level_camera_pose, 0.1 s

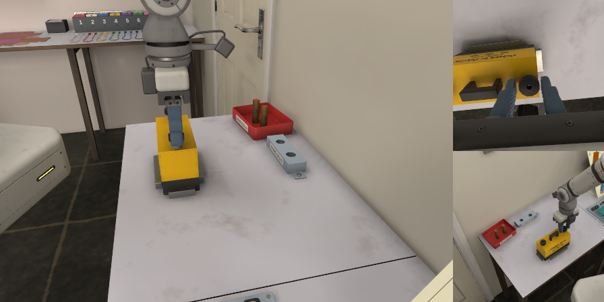R -90 245 507, -1 100 0, 19 0 -98, 33. Base. Camera 1182, 0 49 87, 100 1 0
R478561377499600500519500402033 B500500500

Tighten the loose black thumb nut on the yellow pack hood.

R478561377499600499565500424033
